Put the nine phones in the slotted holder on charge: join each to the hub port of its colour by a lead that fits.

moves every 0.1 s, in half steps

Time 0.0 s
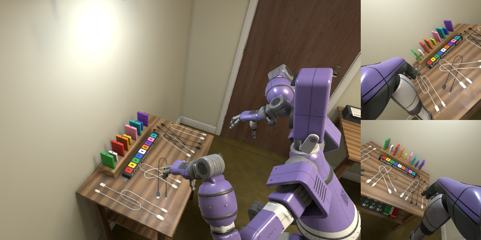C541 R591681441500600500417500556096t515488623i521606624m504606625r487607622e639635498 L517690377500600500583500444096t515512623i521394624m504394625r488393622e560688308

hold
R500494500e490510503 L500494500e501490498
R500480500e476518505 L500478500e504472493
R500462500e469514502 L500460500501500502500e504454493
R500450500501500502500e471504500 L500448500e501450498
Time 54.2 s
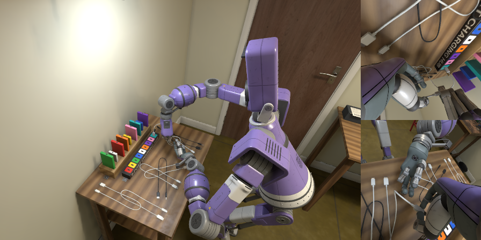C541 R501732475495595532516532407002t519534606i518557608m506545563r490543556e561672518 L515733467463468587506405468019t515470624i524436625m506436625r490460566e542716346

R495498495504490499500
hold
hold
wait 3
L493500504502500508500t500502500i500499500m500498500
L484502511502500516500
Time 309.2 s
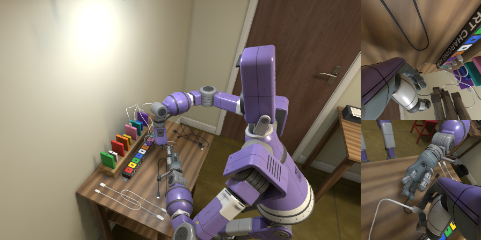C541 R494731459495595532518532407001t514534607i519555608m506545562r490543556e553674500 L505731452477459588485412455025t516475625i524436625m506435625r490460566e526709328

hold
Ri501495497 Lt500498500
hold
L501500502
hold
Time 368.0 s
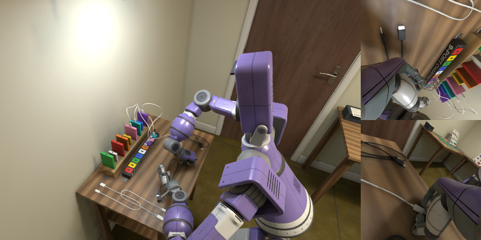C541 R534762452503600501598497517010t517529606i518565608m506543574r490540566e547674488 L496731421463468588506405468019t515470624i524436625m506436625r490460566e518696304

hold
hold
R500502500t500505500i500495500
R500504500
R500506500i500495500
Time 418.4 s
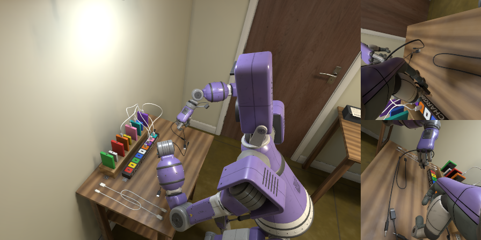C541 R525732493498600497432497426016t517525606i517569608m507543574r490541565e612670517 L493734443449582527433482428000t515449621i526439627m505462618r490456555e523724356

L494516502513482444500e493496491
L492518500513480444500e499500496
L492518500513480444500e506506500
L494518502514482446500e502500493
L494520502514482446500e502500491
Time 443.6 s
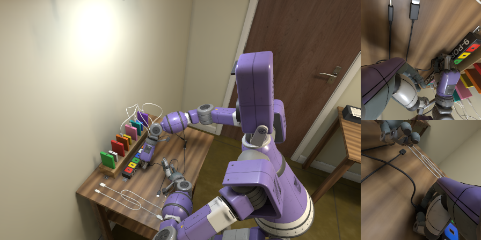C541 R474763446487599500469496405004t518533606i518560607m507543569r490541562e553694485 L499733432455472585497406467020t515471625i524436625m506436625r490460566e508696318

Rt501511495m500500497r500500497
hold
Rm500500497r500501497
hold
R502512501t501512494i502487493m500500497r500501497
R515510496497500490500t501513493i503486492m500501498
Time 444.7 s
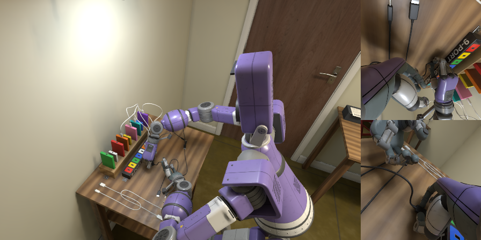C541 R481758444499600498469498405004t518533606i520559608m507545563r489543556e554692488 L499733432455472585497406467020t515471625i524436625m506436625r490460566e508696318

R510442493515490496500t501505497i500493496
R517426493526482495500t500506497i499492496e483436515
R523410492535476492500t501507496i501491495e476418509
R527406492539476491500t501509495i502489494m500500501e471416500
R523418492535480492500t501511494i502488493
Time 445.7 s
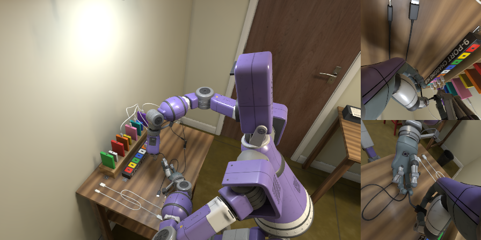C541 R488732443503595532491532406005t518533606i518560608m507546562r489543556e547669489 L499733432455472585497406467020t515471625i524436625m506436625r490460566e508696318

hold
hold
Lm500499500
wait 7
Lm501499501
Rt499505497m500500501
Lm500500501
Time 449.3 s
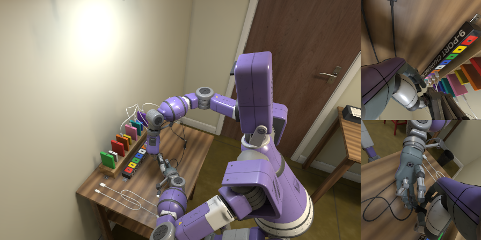C541 R488732443503595532491533406005t517533606i519560608m507546563r489543556e547669489 L492731439456467584497408462020t515471625i524436625m506436625r490460566e506698323

L486494516t500494500i500505500m500504501
L493498506t500494500m500504500
Lt500495500i500505500m500506500
Lt500495500i500505500m500506500
Li500505500m500505500
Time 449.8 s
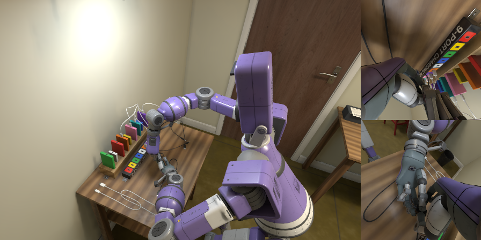C541 R488732443503595532491533406005t517533606i519560608m507546563r489543556e547669489 L490730441456467584497408462007t515464625i524442625m507442626r490460566e505697325

Rt501504498i501492495 Lt500500499i500505500m500507499
Li500501500m500507499
Lm500508499
Lt500497499i499502499m499503498
Rt501506497i502492497 Lt501484495i498509497m499508495r500500499
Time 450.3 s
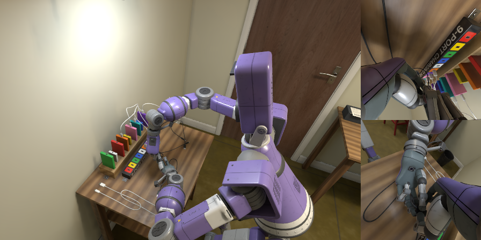C541 R488732443503595532491533406005t518533606i518560608m507546563r489543556e547669489 L490730441456467584497408462006t515466625i524444626m507446627r490460566e505697325

Lt503471488i497515494m498514491r500500497
Lt505463482i496519492m498519489
Lm498519489r500500497
Lr500500497
Li498519491
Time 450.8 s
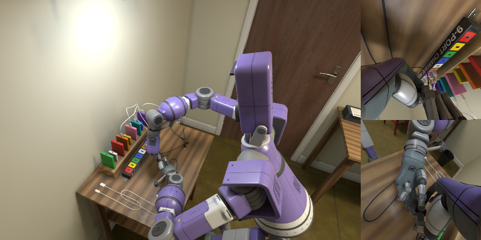C541 R488732443503595533491533406005t518533606i519559608m507546563r489543556e547669489 L490730441456467584497408462002t514463624i521446626m507446626r490460562e505697325

Lm498519489r500500497
hold
Lt505465482r500499497
hold
hold
Lr500499498
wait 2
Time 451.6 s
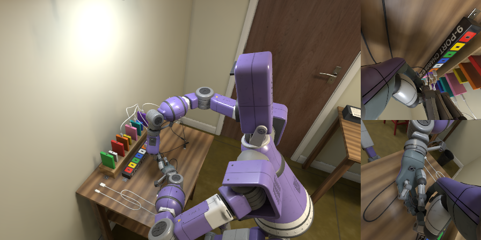C541 R488732443503595533491533406005t518533606i519559608m507546563r489543556e547669489 L490730441456467584497408462002t514463624i523446626m506446626r490458556e505697325

Lr500498499
hold
hold
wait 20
Rt500504498i500495497
Rt500501500i500499500
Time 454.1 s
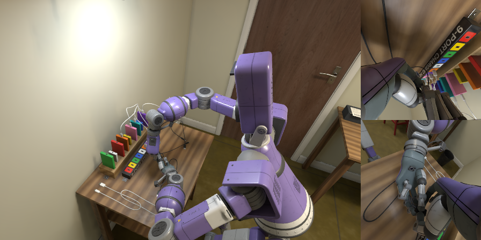C541 R488732443503595533491533406005t518533606i519559608m507546563r489543556e547669489 L490730441456467584497408462002t514463624i523446626m506446626r490456555e505697325

Rt500499500i500501500
Rt500498500i500501500
Rt500497500i500502500
Rt500497500i500503500
Rt499493500i499509499m500499503r500499503
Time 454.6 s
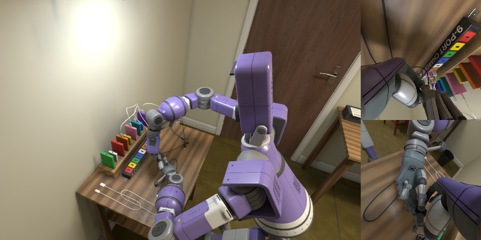C541 R488732443503595532491533406009t518530606i519562609m507546563r489543556e547669489 L490730441456467584497408462002t514463624i523446626m506446626r490456555e505697325

Rt499495500i498509499m500498507r500498506
Rt499497500i499505499m500498507r501497507
Ri499500500m500499507r501498506
Rr500499504
Rm499500503r500500503
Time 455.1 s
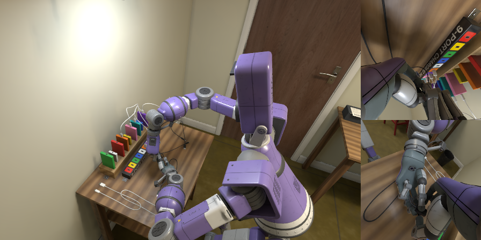C541 R488732443503595532491533406016t517525606i517569608m507543572r490540564e547669489 L490730441456467584497408462002t514463624i523446626m506446626r490456555e505697325

hold
hold
R498496499m500500501
R491486496
R488474501
R489466513
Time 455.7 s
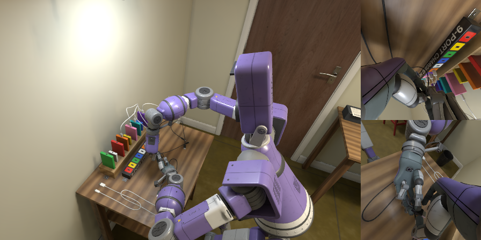C541 R486729443503595532491533406016t517525606i517569608m506543574r490540566e546668488 L490730441456467584497408462002t514463624i523446626m506446626r490456555e505697325

R497462534500502500500 L501500502503500495500e497496503
R509458562496506501500 L498500507506496486500e500502508
R530464583493514504500 L494502514510490476500
R555490593487526506500e592500582 L489502520515484465500
R575516591481534507500e619514589 L486502525519480455500
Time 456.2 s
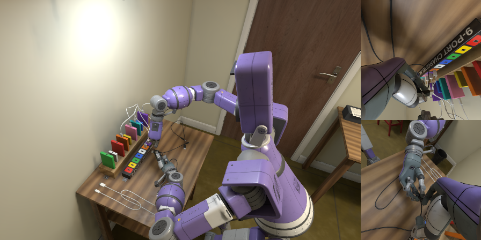C541 R491721459503596527481528406016t517525606i517569608m506543574r490540566e557665499 L488731444446469578486412455002t514463624i523446626m506446626r490456555e505699327

R584526591479540508500e635520582 L483500528521476448500
R586526590478540510500e642520568 L483500530522476446500
R585526588477538508500e641512552 L481500530524476445500
R585526586479538508500 L481500528524476445500
R580526584481536507500 L479498529522476446500
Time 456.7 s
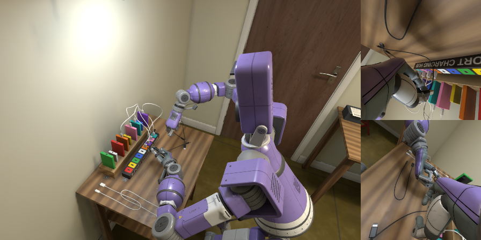C541 R513728481502600508448507415016t517525606i517569608m506543574r490540566e593669516 L483731450420487559461437433002t514463624i523446626m506446626r490456555e507706335

R571522574483532507500 L481498528523478448500
R556518559487526506500 L481498528523476448500
R539512541491518505500 L479498529524476445500
R518506518 L479498529522476446500
L477500527523478448500
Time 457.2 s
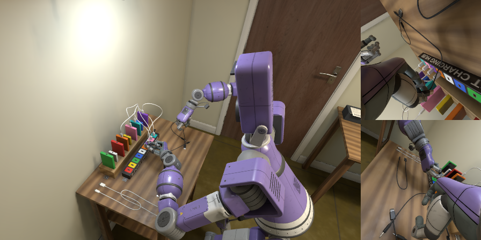C541 R525732493497600498432496426016t517525606i517569608m506543574r490540566e612669517 L477732457411517542455473415002t514463624i523446626m506446626r490456555e509710343

L477502527521478450500
L475512524517482458500
L474530520511488474500
L475546515507494488500
L478550510
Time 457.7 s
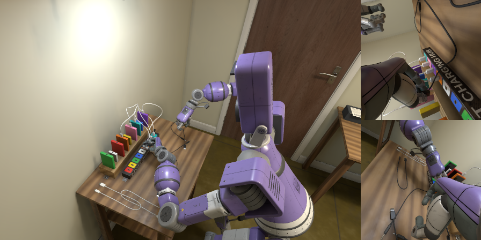C541 R525732493497600498433497426016t517525606i517569608m506543574r490540566e612669517 L471738462414539533463498407002t514463624i523446626m506446626r490456555e512714351

L485542506
L492522502
L498508501
hold
L500500500
L500500500502500499500
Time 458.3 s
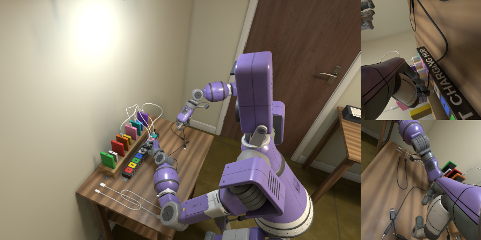C541 R525732493497600498433497426016t517525606i517569608m506543574r490540566e612669517 L469744463414539534463498407002t514463624i523446626m506446626r490456555e514716352

L498502501506502500500
L498504501513502501500
L498502501516502504500
L500504500513502503500
L500506500
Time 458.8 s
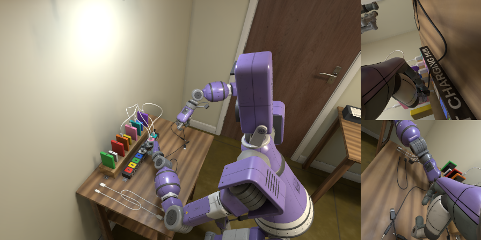C541 R525732493497600498433497426016t517525606i517569608m506543574r490540566e612669517 L468744463415535539461507408002t514463624i523446626m506446626r490456555e518720351

L498508501
L500512500
L501512498
L505508496
L507502496
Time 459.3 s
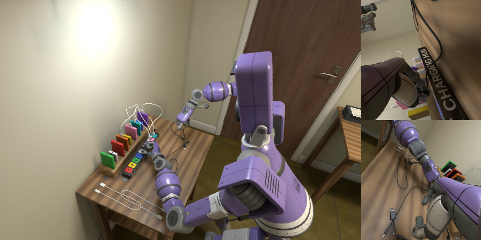C541 R525732493497600498433497426016t517525606i517569608m506543574r490540566e612669517 L469747463415534539461507408002t514463624i523447626m506446626r490456555e519721351

L505502496498500494500
L502500499494500485500
L493500504488500472500
L489500505485500469500
L490502503490500478500
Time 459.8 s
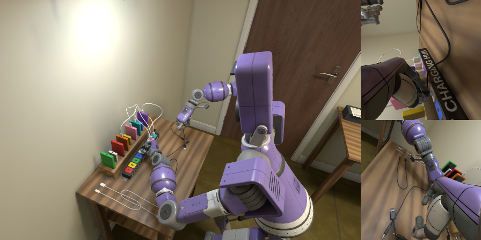C541 R525732493497600498433497426016t517525606i517569608m506543574r490540566e612669517 L468746463422551536462507408002t513463624i523447625m506445626r490456555e511713352

L496504499
hold
hold
hold
L498510499t508460478i496521490m498522487
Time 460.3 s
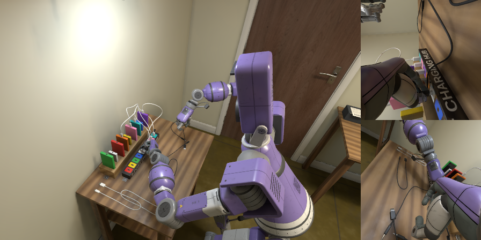C541 R525732493497600498433497426016t517525606i517569608m506543574r490540566e612669517 L468746463423553536462507408002t513463624i523447625m506445626r490456555e509710352

L497512497t508457474i495523488m498524485
L496516495
L496518495t509456474m498525485
L496522495i494523488
L496524493
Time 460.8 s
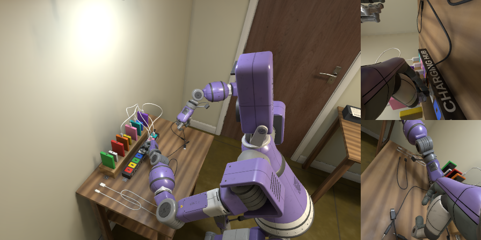C541 R525732493497600498433497426016t517525606i517569608m506543574r490540566e612669517 L468747463423552536462508408001t512462624i524447625m506445627r490456555e510711352

hold
hold
hold
hold
L494518493
hold
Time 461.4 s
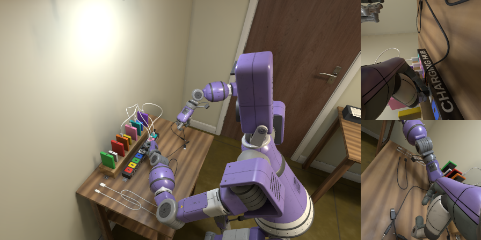C541 R525732493497600498433497426016t517525606i517569608m506543574r490540566e612669517 L468748463423552537462508408001t513462624i524447626m506445627r490456555e510711352

hold
Lt509457475
L496512493t507467483i496516492m499519489r500501503
L496504493t504488495i499502497m500504495r500501505
L496500493t502504500i500491500m500494498r500503508
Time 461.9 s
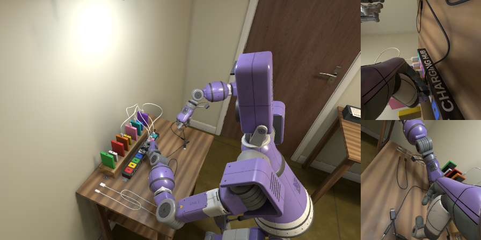C541 R525732493497600498433497426016t517525606i517569608m506543574r490540566e612669517 L468748463423553536462508408002t514462624i525446625m506444627r490457558e510711352

L496498495t502507501i499491500m501493499r500501506
Lt501509501i500493500m500495499r500501505
L502496499t500506501i500497500m500497500r500501503
L511492495t500501500i499500500m500498500
L522486490i500501500
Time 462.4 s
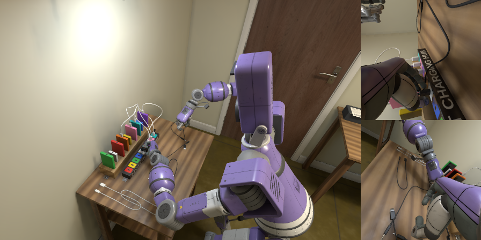C541 R525732493497600498433497426016t517525606i517569608m506543574r490540566e612669517 L469747462423553535462507408018t515470624i523437625m506436625r490460566e509711351

L525482478i500501500m500501500
L526478466
L530472444m500502500
L535464424m500502500e502488418
R500500500 L533460412e503480408
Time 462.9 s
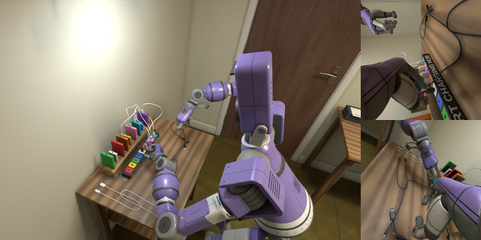C541 R525732493497600498433497426016t517525606i517569608m506543574r490540566e612669517 L476740449423553535462507408016t515469624i524438625m506438625r490460566e510710338

L531464412e508476410
L526470428e510478426
L519478449e508484448
L509490473e505492472
L503496489e501496489
